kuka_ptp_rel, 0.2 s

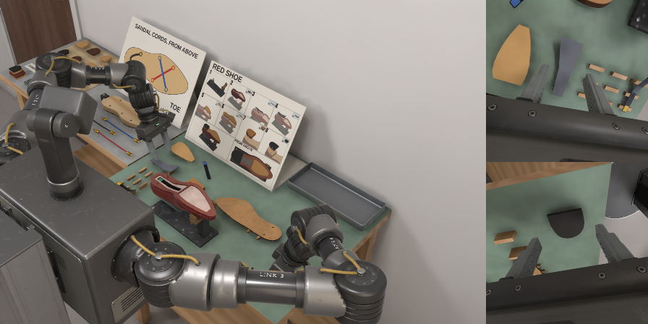R joints 96 63 -106 125 -64 5 62, 409 -311 873, 0 31 -95, -100 0 0, 82. L joints 96 44 -106 87 -65 16 48, 573 305 873, 2 -29 -96, -100 -6 0, 52. Torso joints 690. Camera -370 -816 2063, 59 48 -65, 64 -77 1

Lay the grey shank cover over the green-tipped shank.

L: PTP_REL {A1 -0.71, A2 -0.19, A3 0.01, A4 -0.02, A5 0.53, A6 -0.49, A7 0.10}
